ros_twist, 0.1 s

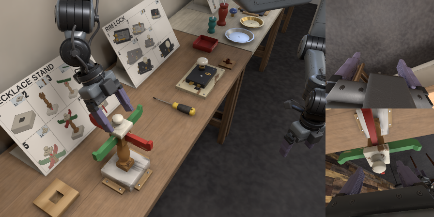R 245 -594 1034, 37 32 -87, -65 76 0, 80. L 390 -36 834, 0 0 -100, 0 -100 0, 94. Base. Camera 776 -645 1580, -67 23 -70, 33 95 0

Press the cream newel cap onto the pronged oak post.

right_twist: {linear: {x: 0.009, y: 0.049, z: 0.118}, angular: {x: 0.00, y: 0.00, z: 0.00}}
right_gripper: {position: 0.080}
left_twist: {linear: {x: 0.000, y: 0.000, z: 0.000}, angular: {x: 0.00, y: 0.00, z: 0.00}}
left_gripper: {position: 0.094}
cmd_vel: {linear: {x: 0.000, y: 0.000}, angular: {z: 0.00}}
